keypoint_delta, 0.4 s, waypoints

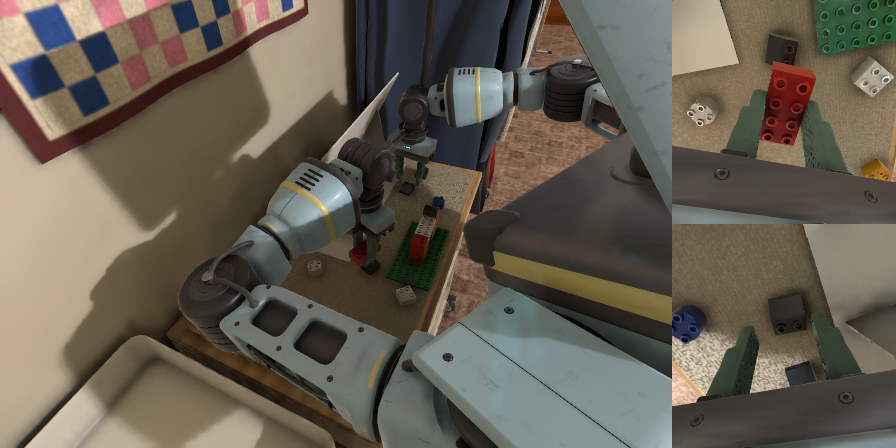R 157 606 805, 0 100 0, -81 0 59, 46. L 22 561 514, -1 100 0, 65 0 -76, 30. Base. Camera 668, -5 69 72, 100 7 0

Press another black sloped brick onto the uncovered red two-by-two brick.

R498502501499500501499499501 L604490551486500527518500471 B500500500
